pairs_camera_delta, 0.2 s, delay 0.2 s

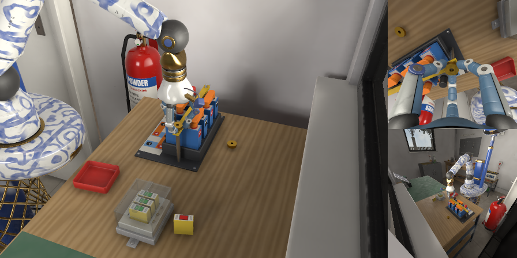R -45 -11 927, 1 79 61, -98 13 -15, 23, tips 0 -21 146, 15 9 145, -17 10 146. Base. Camera 692, 0 -80 -61

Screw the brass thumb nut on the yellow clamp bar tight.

position x=-1 y=-1 z=+0 rotation rx=+0.0 ry=-8.3 rz=-6.4 grip=+2 thumb thumb_x=+0 thumb_y=-1 thumb_z=+0 index index_x=+1 index_y=+1 index_z=+0 middle middle_x=-2 middle_y=+1 middle_z=+0 | base forward=+0 left=+0 turn_left=+0.0
